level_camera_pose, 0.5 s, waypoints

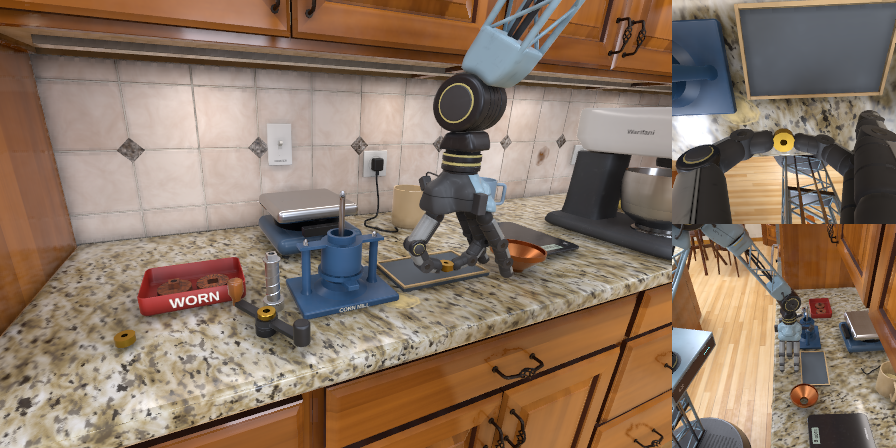R 201 259 535, -1 100 1, 96 0 28, 21, tips 0 -24 157, 30 105 172, 0 21 159, -30 105 172. Camera 1234, 0 31 95, 100 -2 0
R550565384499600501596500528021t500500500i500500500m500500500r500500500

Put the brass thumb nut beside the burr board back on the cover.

R540541383500600500561500579007t500506498i500504497m500491497r500494504
